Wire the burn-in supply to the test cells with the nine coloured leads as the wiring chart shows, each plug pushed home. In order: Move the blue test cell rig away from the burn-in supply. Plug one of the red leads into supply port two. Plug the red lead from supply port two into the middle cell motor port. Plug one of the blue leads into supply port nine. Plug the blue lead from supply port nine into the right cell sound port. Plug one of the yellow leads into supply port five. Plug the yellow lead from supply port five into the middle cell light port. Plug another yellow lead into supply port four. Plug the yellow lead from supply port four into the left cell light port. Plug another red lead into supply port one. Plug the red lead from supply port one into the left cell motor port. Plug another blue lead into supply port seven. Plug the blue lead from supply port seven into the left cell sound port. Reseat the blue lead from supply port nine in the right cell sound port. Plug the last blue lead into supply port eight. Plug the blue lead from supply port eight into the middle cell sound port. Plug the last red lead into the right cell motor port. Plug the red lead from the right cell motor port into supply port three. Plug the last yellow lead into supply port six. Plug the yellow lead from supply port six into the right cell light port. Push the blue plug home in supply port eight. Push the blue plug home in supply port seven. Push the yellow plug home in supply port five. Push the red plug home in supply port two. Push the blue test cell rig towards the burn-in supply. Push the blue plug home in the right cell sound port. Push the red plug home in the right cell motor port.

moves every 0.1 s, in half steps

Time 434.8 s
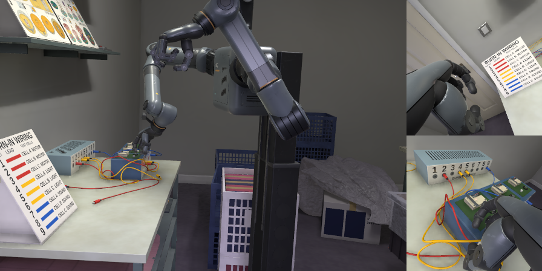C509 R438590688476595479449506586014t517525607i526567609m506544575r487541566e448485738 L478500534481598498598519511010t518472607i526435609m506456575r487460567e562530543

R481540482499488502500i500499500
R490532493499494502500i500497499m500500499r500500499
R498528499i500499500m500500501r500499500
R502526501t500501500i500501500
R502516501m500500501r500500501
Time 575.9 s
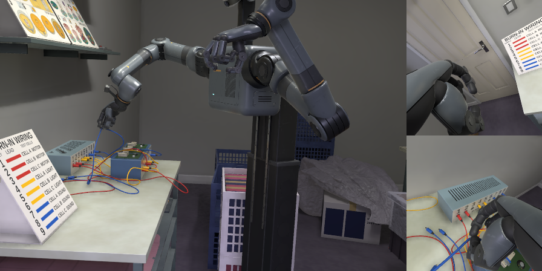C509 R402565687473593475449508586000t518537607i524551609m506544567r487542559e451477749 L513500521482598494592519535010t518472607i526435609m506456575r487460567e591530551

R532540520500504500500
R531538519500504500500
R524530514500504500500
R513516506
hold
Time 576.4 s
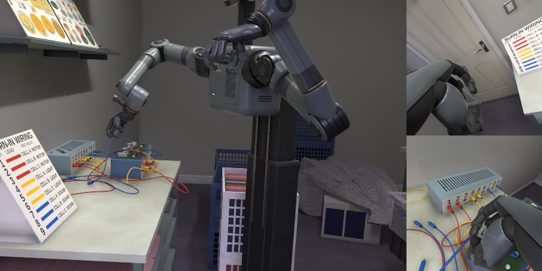C509 R408574691472593476452508587000t518537607i524551609m506544567r487542559e451479750 L513500521482598493592519535010t518472607i526435609m506456575r487460567e591530551

hold
R500498500
hold
hold
hold
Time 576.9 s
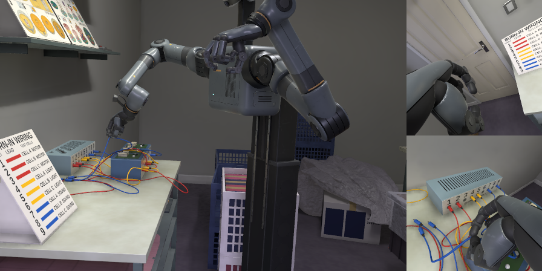C509 R408574691472593476452508587000t518537607i524551609m506544567r487542559e451479750 L513500521482598494592519535010t518472607i526435609m506456575r487460567e591530551

hold
hold
hold
hold
R517512492500504500500
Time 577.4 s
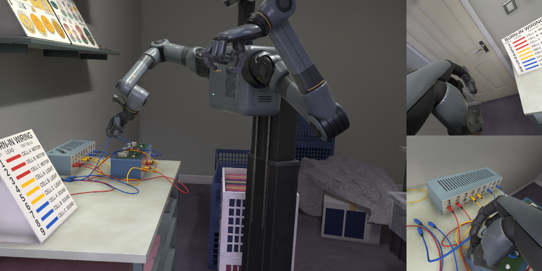C509 R408574691472593476452508587000t518537607i524551609m506544567r487542559e451479750 L513500521482598494592519535010t518472607i526435609m506456575r487460567e591530551

R534526482501508498500
R545532477501508498500
R546534476503508499500
R544536474504510498500
R541538475502512497500
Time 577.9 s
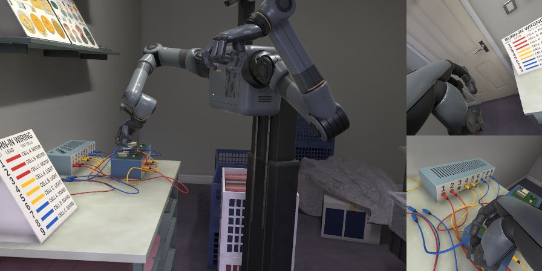C509 R419582685472594480460507591000t518537607i524551609m506544567r487542559e444486742 L513500520482598493592519535010t518472607i526435609m506456575r487460567e591530551

R538540473501512498500
R535542473501512498500e471538454
R532538474501512498500e476534454
R525532478501510498500
R515520489501506498500t500499500i500502499m500500502r500499502
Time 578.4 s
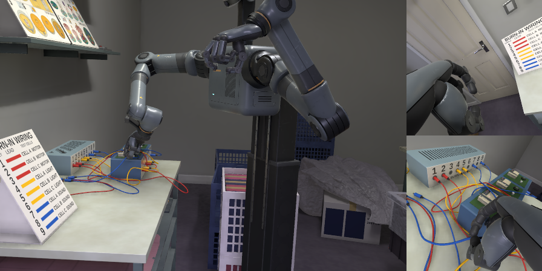C509 R428592679471594484470507595000t517537607i524551609m506544567r487542559e437497730 L513500520482598493592519535010t518472607i526435609m506456575r487460567e591530551

R505506496t499491501i501513500m500500505r500499505
Rt500485501i502520500m500499508r500498507
Rt500486499i502518500m500500506r500499505
Rt500491500m500500504r500499503
hold
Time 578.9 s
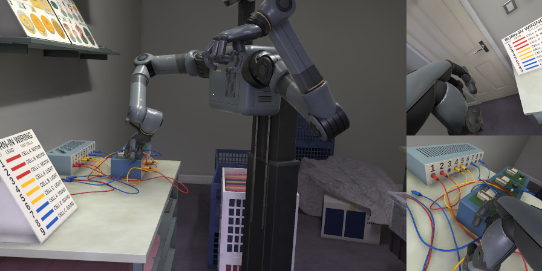C509 R429593678471595485471506595018t517522607i526570609m506544574r487540566e437498729 L513500521482598493592519535010t518472607i526435609m506456575r487460567e591530551

Rt500498500r500500501
R500496500
R500476500
R497454501t500503500i500497500
R491444496500506500500t500505500i499495500
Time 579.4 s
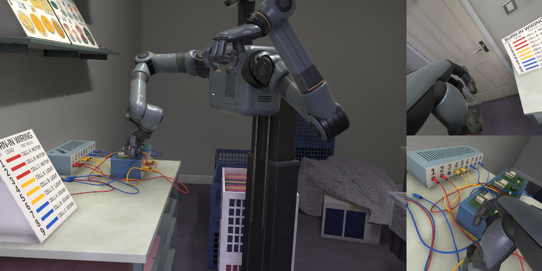C509 R429588678471595485471507595020t517521607i526571609m506544575r487540567e438494731 L513500521482598494592519535010t518472607i526435609m506456575r487460567e591530551

R480450491500512500500
R458476481500522500500i499496500
R440506474500530500500t500502500
R432522468498534499500
R431526470498534499500t500498500i500499500
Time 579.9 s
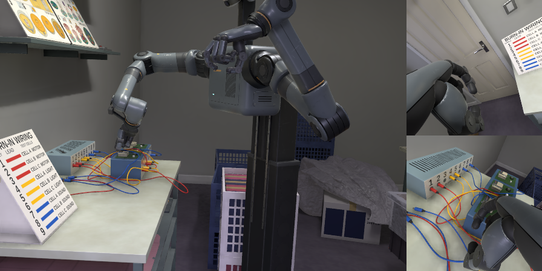C509 R416584673469595491493507600012t517526607i526565609m506544575r487540567e435495725 L513500521482598493592519535010t518472607i526435609m506456575r487460567e591530551

R434524472500534500500t501501499i500496499m500500498r500500499
R439522473500532500500t500499500i500499500m500500499r500501500
R451516476499524502500t500503499i500498499r500500499
R464512485499518502500t499501501i500502501m500500501r500500501
R481506492
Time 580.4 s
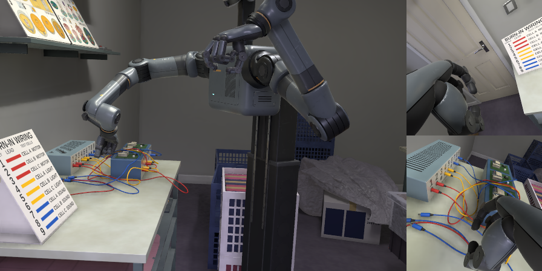C509 R401590666468595500519506598010t517527607i525563608m506544574r487540566e433503712 L513500520482598493592519535010t518472607i526435609m506456575r487460567e591530551

Rt500500501
Ri500501500
hold
hold
hold
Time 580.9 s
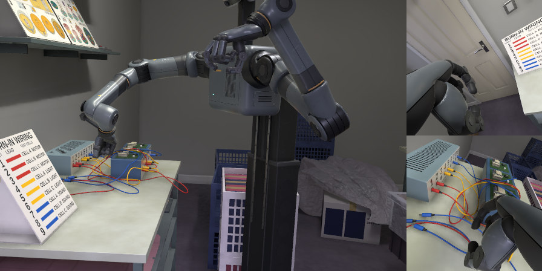C509 R400590666468595500520507598011t517527608i526565609m506544575r487540567e433503712 L513500521482598494592519535010t518472607i526435609m506456575r487460567e591530551

R475512512500494500500
R449524525500488500500
R429540536500484500500
R418554538500482500500
R420566532500484500500
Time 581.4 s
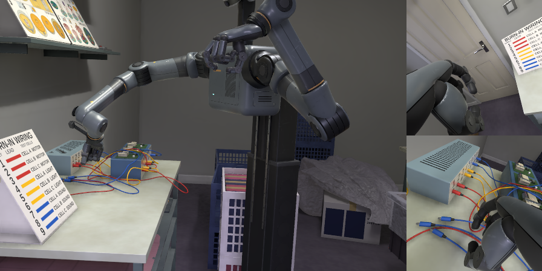C509 R384600673468595496508507599011t517527608i526565609m506544575r487540567e434506712 L513500521482598493592519535010t518472607i526435609m506456575r487460567e591530551

R433572524499488502500
R454564514501492503500
R474548506
R487524501499498502500
hold
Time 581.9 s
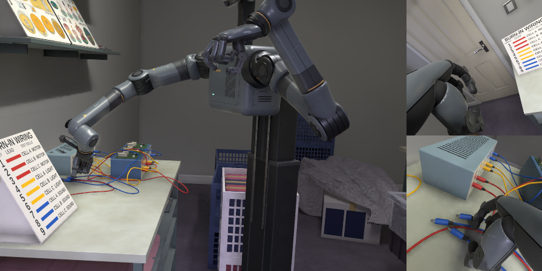C509 R374613676468594495503507600011t517527608i526565609m506544575r487540567e435515705 L513500520482598494592519535010t518472607i526435609m506456575r487460567e591530551

R500500500
hold
R499502502
R487508501500506500500
R476516500501512498500
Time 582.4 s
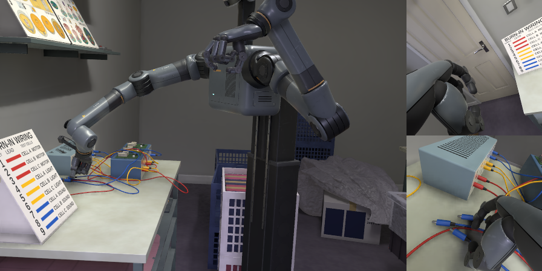C509 R372614676468594495506507600011t517527608i526565609m506544575r487540567e436516704 L513500521482598493592519535010t518472607i526435609m506456575r487460567e591530551

R474522499501514498500
R480524501500510500500
R489522502499506502500
R497516501
R502508501
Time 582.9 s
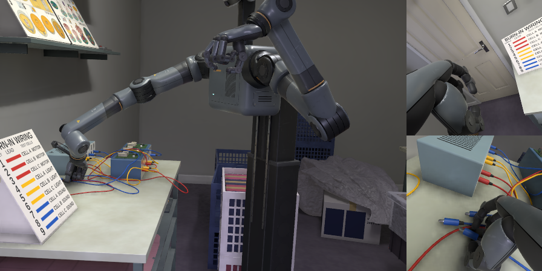C509 R368619676467594498513507599011t517527608i526565608m506544575r487540567e439522694 L513500520482598493592519535010t518472607i526435609m506456575r487460567e591530551

hold
hold
R501506498t500503500i500498501
Rt500505500i500496501
hold
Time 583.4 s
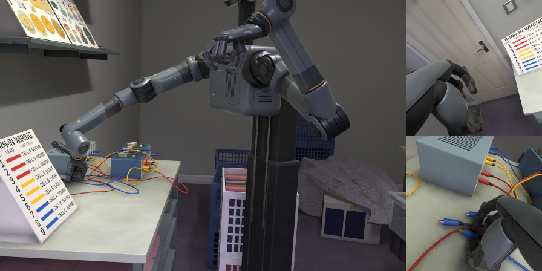C509 R368619677467594498513506599006t517531608i525563608m506544575r487540567e439523694 L513500521482598494592519535010t518472607i526435609m506456575r487460567e591530551

R501506496i500496501
Rt500502500i500502501 L498500499
hold
Rt500502499
Rt500503500
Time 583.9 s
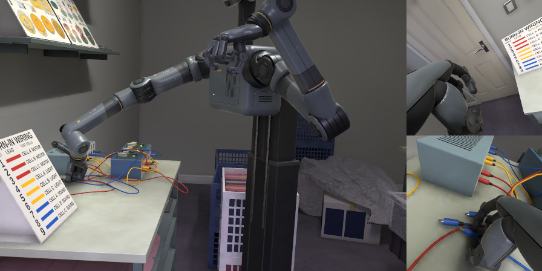C509 R368619676467594498513506599004t517534608i525563608m506544575r487540567e439523693 L513500520482598494592519535010t518472607i526435609m506456575r487460567e591530551

Rt500503500
Rt500503500
Rt500503500
R500506500 L496500499
Rt500502500
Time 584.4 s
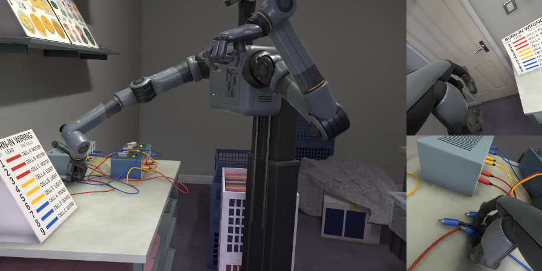C509 R368619676467594498513507599000t517537608i525563608m506544575r487540567e439523693 L513500520482598494592519535010t518472607i526435609m506456575r487460567e591530551

Rt500503500 L497500501
Rt500499499
Rt501501498i500497499m500500499r500500498
Rt501502498i500496499m500500497r500500497
R501506498 L497500501
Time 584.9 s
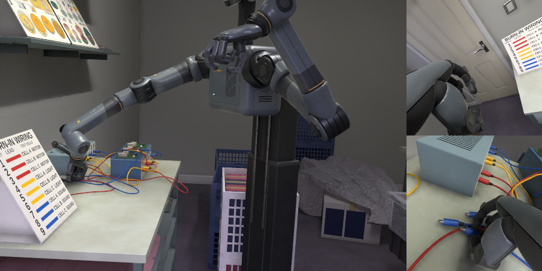C509 R368619677467594498513507599000t518538607i525562608m506544573r487540565e439523693 L513500521482598493592519535010t518472607i526435609m506456575r487460567e591530551

Rm500500497r500500497
Rm500500497r500500497
Rm500500497
Rr500500498
R501506496t500499500i500499500m500499500r500501500 L500500500
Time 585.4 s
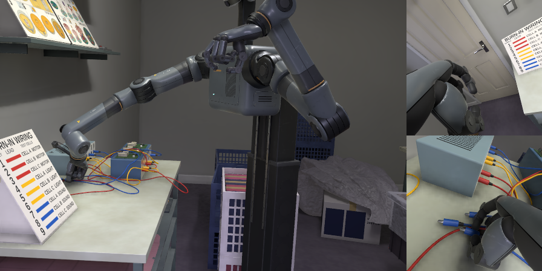C509 R368619677467594498513507599000t518539607i525562608m506544569r487540561e439523694 L513500521482598493592519535010t518472607i526435609m506456575r487460567e591530551

Rt500494501i500500501m500500504r500500503
Rt499491501i500501501m500500506r500500505
hold
Ri500501502
R501504496t500498500r500500501
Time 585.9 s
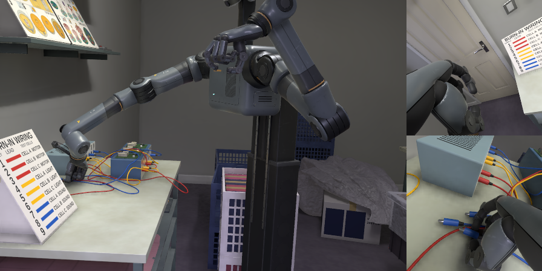C509 R368619676467594498513507599007t517530608i525563608m506544575r487541566e439523693 L513500521482598493592519535010t518472607i526435609m506456575r487460567e591530551

R501502496i500501502
R501500498
R500500500 L496500499
Ri500500501
hold
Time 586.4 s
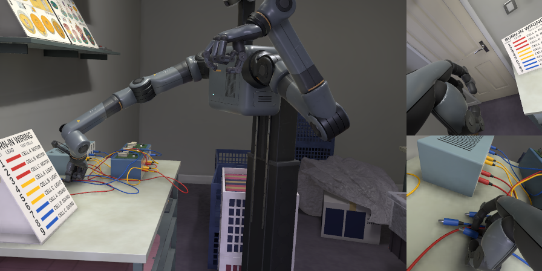C509 R368619676467594498513507599008t517529607i525563609m506544575r487540567e438522694 L513500520482598494592519535010t518472607i526435609m506456575r487460567e591530551

Rt501503500i500497500
Rt500505500i499494499
Rt500504500
Rt500503500i500495500
Ri500495500
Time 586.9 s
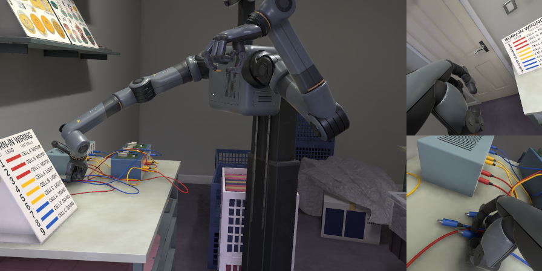C509 R368619676467594498513507599001t517534608i525558609m506544575r487540567e438522694 L513500520482598493592519535010t518472607i526435609m506456575r487460567e591530551

Rt500497500i500498500
Rt500501499i500498499m500500499
Rt501504498i500496498m500500497r500500497
hold
Rm500500497r500500497
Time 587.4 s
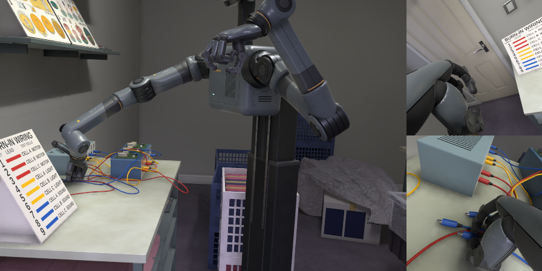C509 R368619676467594498513507599000t517534607i525556609m506544572r487540564e438522694 L513500520482598494592519535010t518472607i526435609m506456575r487460567e591530551

Rm500500497r500500497
Rm500500497r500500497
Rt500502500i500498499m500500497
Rt501503499i500497498r500501498
Rt501506498i500494497m500500497r500501498
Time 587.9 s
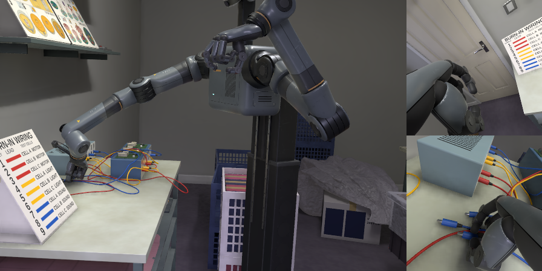C509 R368619676467594498513507599000t517534607i525556609m506544568r487541560e438522694 L513500520482598494592519535010t518472607i526435609m506456575r487460567e591530551

Rm500500497r500501498
Rm500500497r500501498
R500498500m500501498r500501498
R500490500m500501498r500501498
R500478500
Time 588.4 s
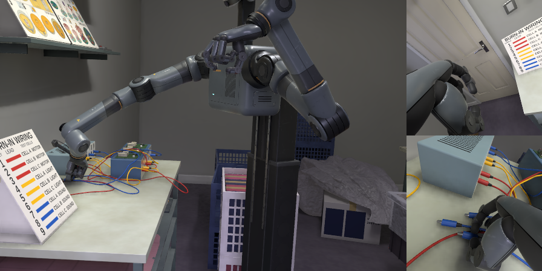C509 R368617676467594497512507599000t517534607i525556609m506545564r486543557e438521695 L513500520482598494592519535010t518472607i526435609m506456575r487460567e591530551

R502464501
R509448501500502500500
R530430499500506500500
R552416499501512498500t501507497i499493496
R568406500501516498500t501508497i499492496
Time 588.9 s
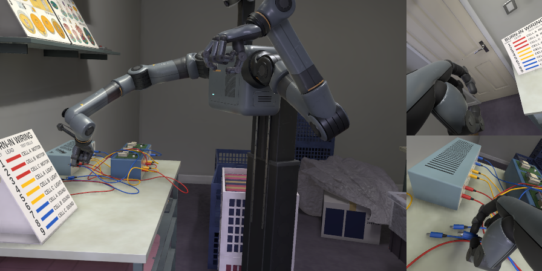C509 R377599676467594500518507598000t517534607i525556609m506545564r486543557e434510707 L513500520482598494592519535010t518472607i526435609m506456575r487460567e591530551

R578402503500516500500t501510496i499491495
R585406510498514499500t502511495i499490493
R593416520499514497500t502512494i499488492
R600432534502510497500t503513494i499487492
R604446547501506498500
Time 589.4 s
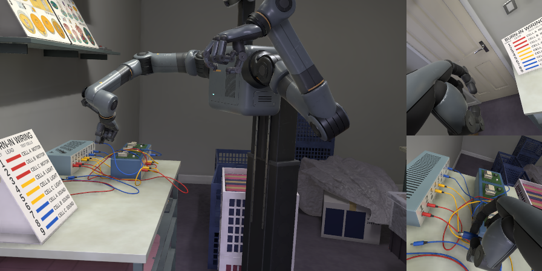C509 R402577682467594503528507596000t517534608i525555610m506545564r486543557e436495726 L513500520482598494592519535010t518472607i526435609m506456575r487460567e591530551

R608458555
R611470561i499487491
R610486563
R610502566502500497500
R606522568501498498500
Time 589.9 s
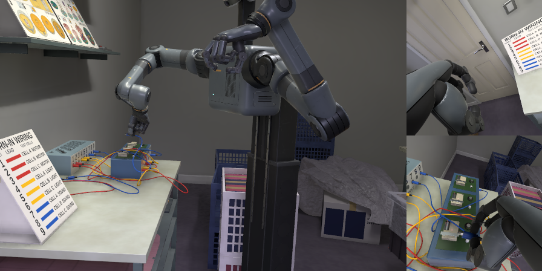C509 R432572699467594503529507596000t517534608i525555610m506545564r486543557e446486745 L513500520482598494592519535010t518472607i526435609m506456575r487460567e591530551

R602542567501496498500 L500500500
R595560567e527504531
R585570563501496498500e519512522
R569574552498494499500e511522512 L500500500
R548576540497494498500
